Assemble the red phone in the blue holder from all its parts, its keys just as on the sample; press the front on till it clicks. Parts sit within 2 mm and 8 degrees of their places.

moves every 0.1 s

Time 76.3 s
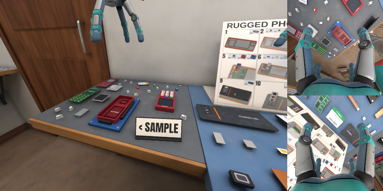C526 R596495311501600500405501531126t500427623i572500623m500572623r428500623e624452246 L480494331500600499595500470126t500573623i573500623m500427623r427500623e410450315 E518526

R500498499 L500499499
B496500505
B486500518
R498498497 L498497497 B473499535
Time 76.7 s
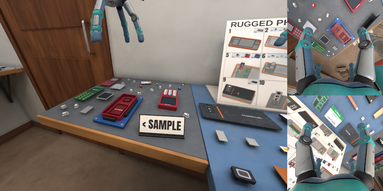C527 R597500308500600499405501530126t500427623i572500623m500572623r428500623e627456242 L481498326500600499596500471126t500573623i573500623m500427623r427500623e413455312 E518526

R497497497 B462500550
R498497498 L498497497 B455500560
R500499500 L499499499 B451501571
B452502573
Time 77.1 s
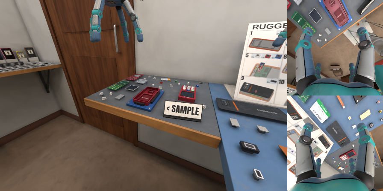C527 R597498312501600500405501530126t500427623i572500623m500572623r428500623e627455248 L481496330500600499596500471126t500573623i573500623m500427623r427500623e414453317 E518526

R500499500 B457504573
B466505568
B479507556
R501500501 L501500502
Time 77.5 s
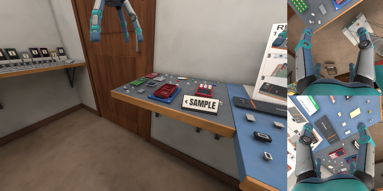C526 R595499314501600500404501529126t500427623i572500623m500572623r428500623e625456249 L478497331500600500596500472126t500573623i573500623m500427623r427500623e410454316 E518526

B499508528
B501508518
R501498497 L501498498 B502509518
B502510520
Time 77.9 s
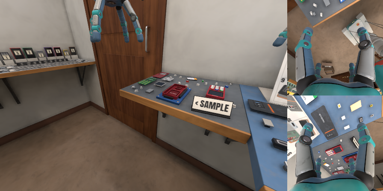C527 R595499313501600500405501530126t500427623i572500623m500572623r428500623e625456248 L479497332500600499596500471126t500573623i573500623m500427623r427500623e410454316 E518526

B503511525
B504512533
B504513535
B505514539
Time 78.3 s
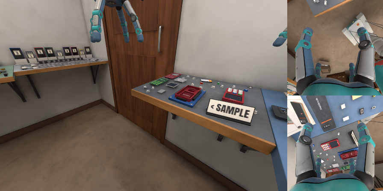C526 R595497314501600500404501529126t500427623i572500623m500572623r428500623e625453247 L478495331500600499596500472126t500573623i573500623m500427623r427500623e411452315 E518526

B505516545
L499499500 B505517546
R500499500 B506519552
R499499500 B506521555
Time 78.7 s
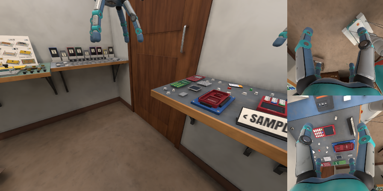C527 R594500313501600500404501529126t500427623i572500623m500572623r428500623e624457245 L478498331500600499596500471126t500573623i573500623m500427623r427500623e411455316 E518526

B506523555
B506525559
B506528560
L499499500 B505531559
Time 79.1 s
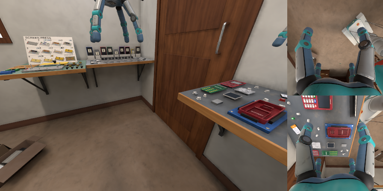C527 R594499319501600500404501527126t500427623i572500623m500572623r428500623e626456250 L478497334500600499596500474126t500573623i573500623m500427623r427500623e411454318 E518526

B505533558
B505536558
B506539558
R499499501 B505542560
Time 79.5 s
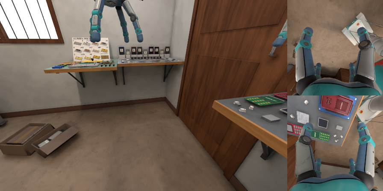C526 R599498316501600500405501531126t500427623i572500623m500572623r428500623e628454251 L483496336500600499595500470126t500573623i573500623m500427623r427500623e414453320 E518526

L499499500 B505544562
B505548561
B504551560
B504554561
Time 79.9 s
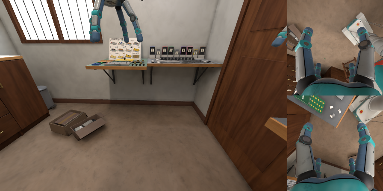C527 R593497317501600500404501527126t500427623i572500623m500572623r428500623e624454249 L476495332500600499596500474126t500573623i573500623m500427623r427500623e409452315 E518526

B504557560
R499499500 B504560559
B503563557
B503566555
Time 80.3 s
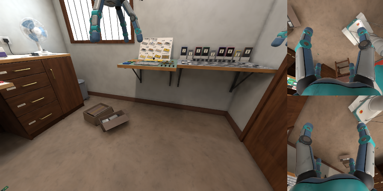C526 R594497316501600500404501528126t500427623i572500623m500572623r428500623e625454248 L477495332500600499596500473126t500573623i573500623m500427623r427500623e411452316 E518526

B503569552
B502572549
B502574547
B504577542
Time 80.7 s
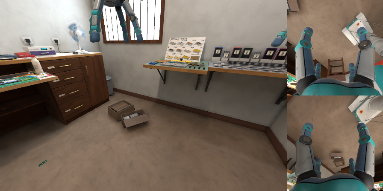C526 R594497315501600500404501529126t500427623i572500623m500572623r428500623e624454248 L477495332500600499596500472126t500573623i573500623m500427623r427500623e410452316 E518526

B506580539
L500499500 B508582536
B510584532
B510586527
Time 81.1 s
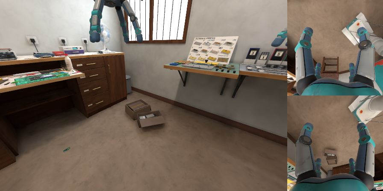C526 R595499314501600500404501530126t500427623i572500623m500572623r428500623e625456247 L479497332500600499596500471126t500573623i573500623m500427623r427500623e411454316 E518526

B509587523
B509589518
R500498498 B509590512
B508592507
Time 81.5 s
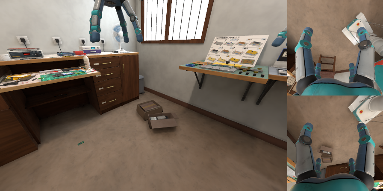C526 R598497314501600500404501529126t500427623i572500623m500572623r428500623e627453247 L481495332500600499596500471126t500573623i573500623m500427623r427500623e412452315 E518526

B506593501
B505594495
L500498498 B505595490
B504595485
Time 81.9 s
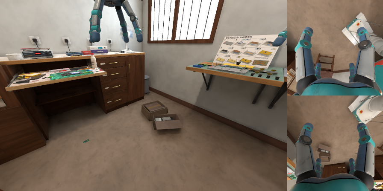C527 R597500313501600500405501532126t500427623i572500623m500572623r428500623e625457247 L482498334500600499595500469126t500573623i573500623m500427623r427500623e411455318 E518526

B504596479
B503594488
B503591512
B509592498
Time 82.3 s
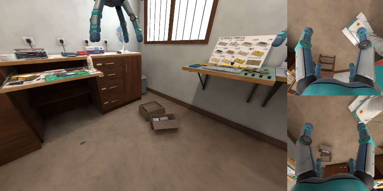C526 R597496314501600500404501530126t500427623i572500623m500572623r428500623e627454248 L481495333500600499596500471126t500573623i573500623m500427623r427500623e413452316 E518526

B515592463
R507500497 L506497497 B516591446
R501497495 B517590437
L498498499 B518588432
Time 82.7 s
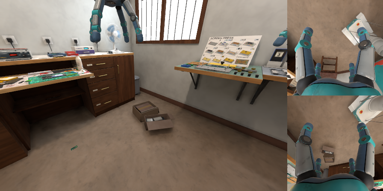C527 R598499311501600500405501532126t500427623i572500623m500572623r428500623e626456248 L482497333500600500595500469126t500573623i573500623m500427623r427500623e411454316 E518526

R501500500 B520586425
B522584419
B524581415
B525578412
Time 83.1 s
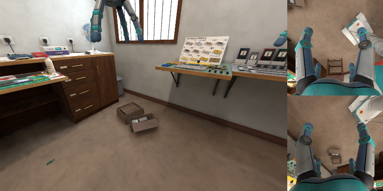C527 R595498314501600500405501531126t500427623i572500623m500572623r428500623e623455251 L479496335500600499595500469126t500573623i573500623m500427623r427500623e407453317 E518526

R501499500 L501499500 B527575407
B529572403
R500499499 B531569400
B533565398
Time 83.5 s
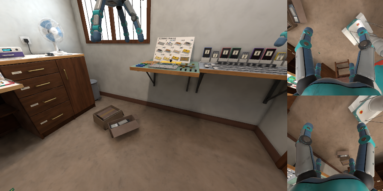C526 R599497311501600500406501533126t500427623i572500623m500572623r428500623e625453248 L484495334500600499595500468126t500573623i573500623m500427623r427500623e411451316 E518526

R501499500 L501499500 B534561395
B535558393
R501499499500501500500 L501499499500501500500 B537554390
B538550390
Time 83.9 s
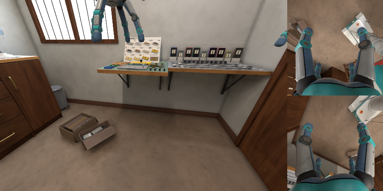C526 R599498312501600500406501534126t500427623i572500623m500572623r428500623e624455249 L483496336500600499594500467126t500573623i573500623m500427623r427500623e410453318 E518526

B538547388
B536543388
B534539389
B532535391
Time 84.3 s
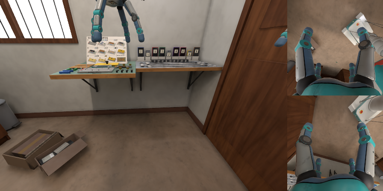C526 R599499313501600500407501536126t500427623i572500623m500572623r428500623e623456249 L484497338500600499594500465126t500573623i573500623m500427623r427500623e410454320 E518526

B530531392
B529526394
B530522396
R501499500 L501499500 B529518398
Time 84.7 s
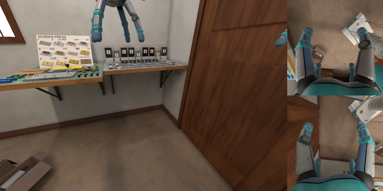C527 R599500311501600500406501533126t500427623i572500623m500572623r428500623e625457248 L484498333500600499595500468126t500573623i573500623m500427623r427500623e410455315 E518526

B528515399
B528511404
B527508409
B527505411
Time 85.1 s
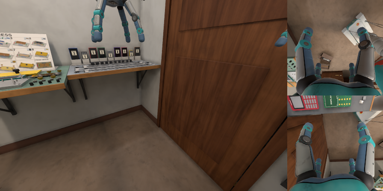C526 R601497311501600500406501534126t500427623i572500623m500572623r428500623e626453248 L485495335500600499594500467126t500573623i573500623m500427623r427500623e412452317 E518526

B525502415
B523499425
B522496439
B520494452
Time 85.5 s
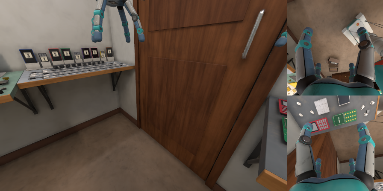C526 R599498308501600500406501534126t500427623i572500623m500572623r428500623e624454244 L484496331500600499594500466126t500573623i573500623m500427623r427500623e411453315 E518526

R500499501500499500500 L499499500500499500500 B517492464
B515490475
R498498499 B512488486
R498499500 L498499499 B509487495
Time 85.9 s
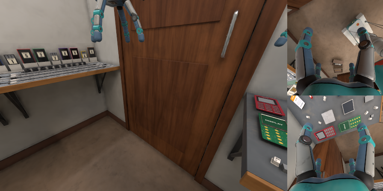C527 R596500315500600500405501531126t500427623i572500623m500572623r428500623e624456249 L481498335500600499595500470126t500573623i573500623m500427623r427500623e410454318 E518526

R498498499 B506486499
B502486505
hold
hold
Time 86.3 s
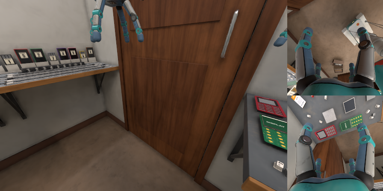C527 R597497313501600500405501530126t500427623i572500623m500572623r428500623e625454247 L480496332500600499596500471126t500573623i573500623m500427623r427500623e411452315 E518526

hold
hold
hold
B500500500
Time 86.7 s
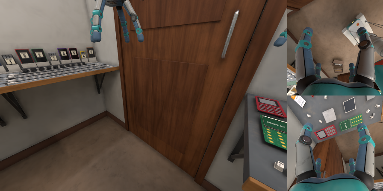C527 R597497313501600500405501530126t500427623i572500623m500572623r428500623e625454248 L481496332500600499596500470126t500573623i573500623m500427623r427500623e411452316 E518526

R500495499e500501501 L500495499e500499500
R500490500e500500501 L500490500e500496500
R499482497e500496501 L500482497e501491500
R500477497e499491501 L500478498e502486500
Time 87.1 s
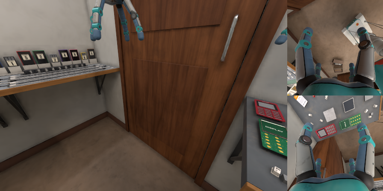C527 R597497312501600500405501531126t500427623i572500623m500572623r428500623e625459248 L481495333500600499595500470126t500573623i573500623m500427623r427500623e411456318 E518526

R501476499e499489501 L500476500e502484500
R500476499e499487501 L501475500e502483500
R499475499e498484501 L500475499e501481499
R500479499e499485501 L499479498e500483499
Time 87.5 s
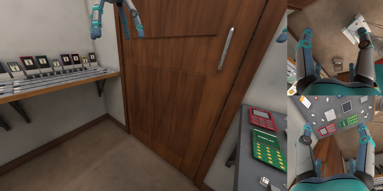C527 R596497311501600500405501530126t500427623i572500623m500572623r428500623e624463248 L480495331500600499596500471126t500573623i573500623m500427623r427500623e411458314 E518526

R500480499e499485500 L500480499e500483499
R500481499e499486500 L500481500e500483500
R500480499e499486501 L500479499e500483500
R499477499e498483501 L500477498e501482500
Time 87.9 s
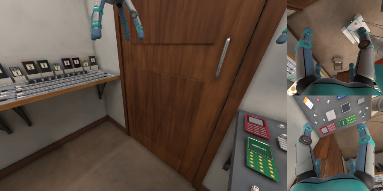C527 R595497312501600500405501531126t500427623i572500623m500572623r428500623e621464248 L479495332500600499595500470126t500573623i573500623m500427623r427500623e410458316 E518526

R498477499e498483501 L499478498e500481499
R499482500e498486501 L498482499e499484499
R500485500e499489501 L499484500e499486500
R500481500e499486501 L500481499e500484500
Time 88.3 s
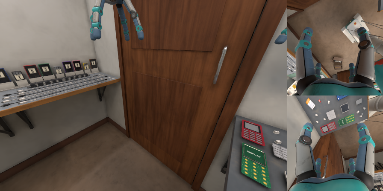C526 R597494308501600500405501531126t500427623i572500623m500572623r428500623e623462244 L481492328500600499595500470126t500573623i573500623m500427623r427500623e412455312 E518526

R499477499e499483501 L500478499e500481500
R499477499e499483501 L499477499e500481500
R500477499e499483501 L499477499e500480500
R500477499e499484501 L500477499e500480500
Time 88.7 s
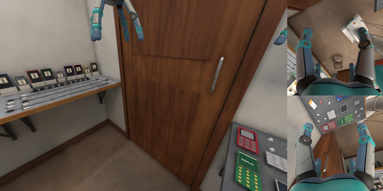C526 R600502311501600500405501531126t500427623i572500623m500572623r428500623e625473248 L484500331500600499595500469126t500573623i573500623m500427623r427500623e415465315 E518526

R500479499e499485501 L500479499e500482500
R499484499e499488501 L500484499e500485500
R499489499e499494501 L500490499e499490500
Re499500501 L500495499e501498501
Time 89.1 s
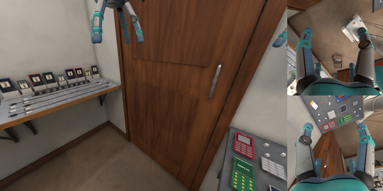C526 R597499310501600500405501531126t500427623i572500623m500572623r428500623e622471248 L481498331500600499595500470126t500573623i573500623m500427623r427500623e413461314 E518526

L500497499
hold
hold
hold
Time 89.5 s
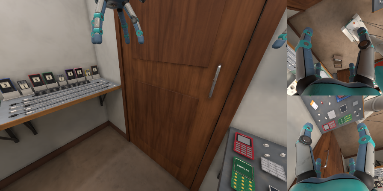C526 R597500310501600500405501531126t500427623i572500623m500572623r428500623e622472248 L481498331500600499595500469126t500573623i573500623m500427623r427500623e413462314 E518526

E498500
E484504
E457511
E424520
